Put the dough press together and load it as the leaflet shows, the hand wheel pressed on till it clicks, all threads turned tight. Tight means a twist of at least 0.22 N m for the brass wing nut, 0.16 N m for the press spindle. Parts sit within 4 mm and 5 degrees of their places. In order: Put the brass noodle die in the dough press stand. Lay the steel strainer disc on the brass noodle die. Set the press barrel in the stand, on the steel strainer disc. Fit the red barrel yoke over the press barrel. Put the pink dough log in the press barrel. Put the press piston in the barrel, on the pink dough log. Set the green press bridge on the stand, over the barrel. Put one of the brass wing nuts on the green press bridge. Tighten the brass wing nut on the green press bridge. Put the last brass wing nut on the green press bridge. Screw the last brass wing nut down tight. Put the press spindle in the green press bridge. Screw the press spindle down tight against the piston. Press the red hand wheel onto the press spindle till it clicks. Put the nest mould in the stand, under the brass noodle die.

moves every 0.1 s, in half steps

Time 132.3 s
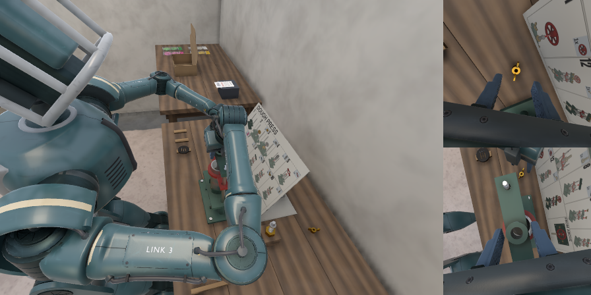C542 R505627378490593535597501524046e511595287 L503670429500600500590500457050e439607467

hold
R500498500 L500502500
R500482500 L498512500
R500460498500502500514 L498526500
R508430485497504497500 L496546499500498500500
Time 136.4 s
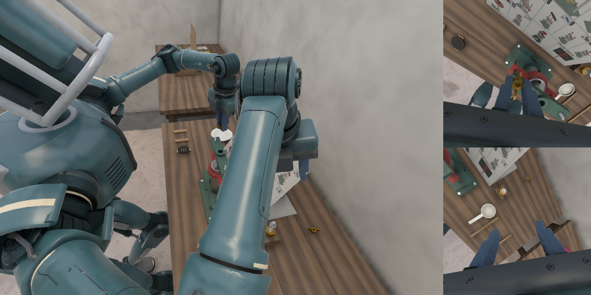C542 R535583318532594509594468491060e494565250 L505612401500600500562500421017e456576454

L512496384500518500500
L512500384498518500500
L511500387498516500500
L510502391498516500500
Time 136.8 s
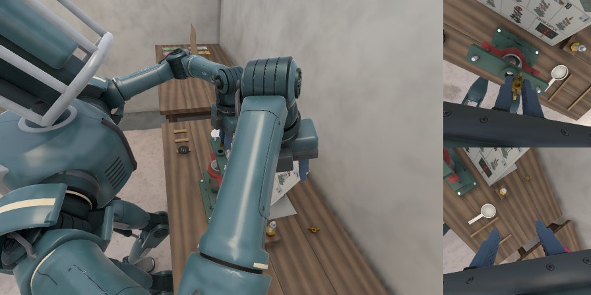C542 R535583318532594509594468491060e494564250 L508612374500600500550501413017e468574437

L509502403500514500500
L507512436500510500500
L503520472
L501516494498502500500
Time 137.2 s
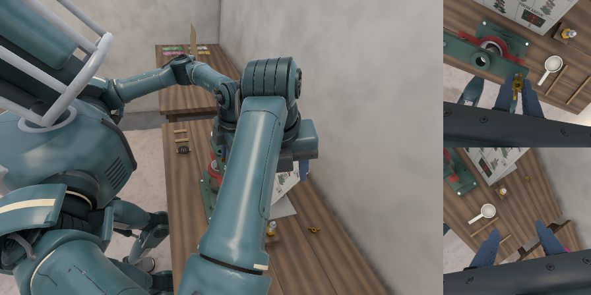C542 R535583318532594509594468491060e494565250 L509614363499600501544501410017e473574426

L500506500
hold
hold
L498508500
L496516499
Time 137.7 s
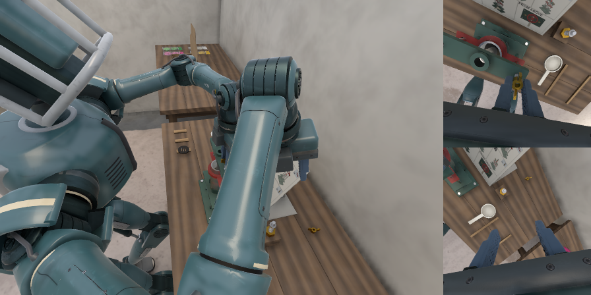C542 R535583318532594509594468491060e494565250 L509615363500600500544500410017e473575426

L496518499
L498514500500500498500
L500512500
L500512500
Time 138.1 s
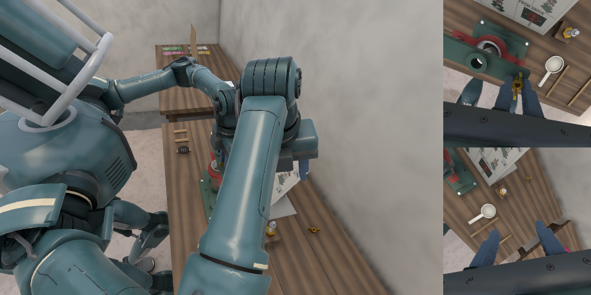C542 R535583318532594509594468491060e494565250 L509619363500600500544500410017e473576427

L500512500
L500510500500508500500
L500506500500546500500
L500502500500588500500
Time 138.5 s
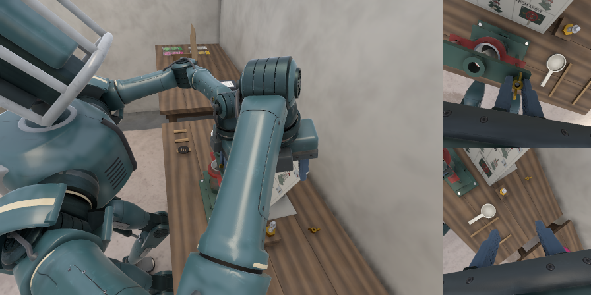C542 R535583318532594509594468491060e494565250 L509621363500600500532500405017e473578427

L500502500498610500500
L500502498498616500500
L500502498500618500500
L500502498500610500500
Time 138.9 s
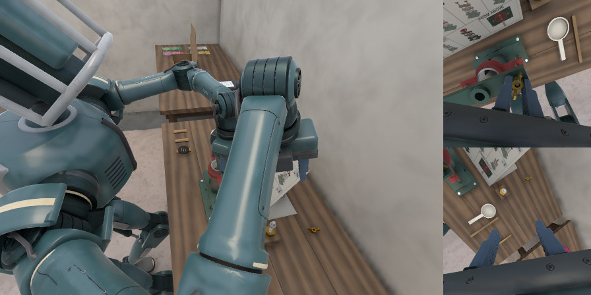C542 R535583318532594509594468491060e494565250 L509621363500600500453501412017e474580427

L500502498498570500500
L501502496498528500500
L501502496500506500500
hold
